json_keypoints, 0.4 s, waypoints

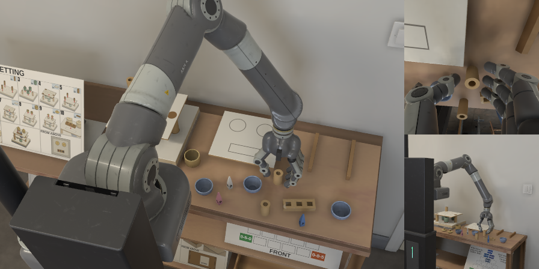R 451 -269 61, -14 0 -99, 0 -100 0, 44, tips 0 -35 176, 30 32 178, 0 33 178, -30 33 178. Camera -404 -336 1302, 60 21 -77, 25 -97 -7
{"arm": {"points": [468.3, -268.9, 179.5, 451.2, -236.7, 60.7, 451.4, -301.0, 60.7], "thumb": [0.0, -35.1, 175.9], "index": [30.3, 32.3, 178.4], "middle": [0.0, 32.5, 178.2], "ring": [-30.3, 32.8, 178.1]}}

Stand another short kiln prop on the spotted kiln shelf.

{"arm": {"points": [468.0, -268.1, 179.8, 451.1, -248.3, 60.9, 451.3, -288.5, 61.0], "thumb": [0.0, -21.9, 175.9], "index": [30.3, 22.0, 178.5], "middle": [0.0, 22.4, 178.3], "ring": [-30.3, 24.1, 178.1]}}
